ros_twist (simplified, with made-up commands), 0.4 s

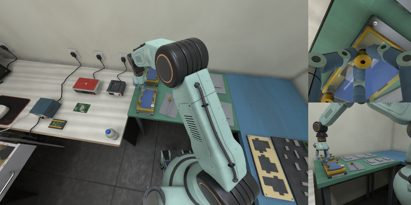R 504 302 890, 0 0 -100, -9 -100 0, 18, tips 0 -12 146, 16 9 146, -17 9 146. Base. Camera 39 210 1503, 49 0 -87, -1 -100 0

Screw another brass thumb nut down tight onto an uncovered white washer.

twist: {linear: {x: 0.007, y: -0.005, z: 0.000}, angular: {x: 0.00, y: 0.00, z: -1.65}}
gripper: {position: 0.003}
thumb: {thumb_x: 0.000, thumb_y: 0.000, thumb_z: 0.000}
index: {index_x: 0.000, index_y: 0.000, index_z: 0.000}
middle: {middle_x: 0.000, middle_y: 0.000, middle_z: 0.000}
cmd_vel: {linear: {x: 0.000, y: 0.000}, angular: {z: 0.000}}
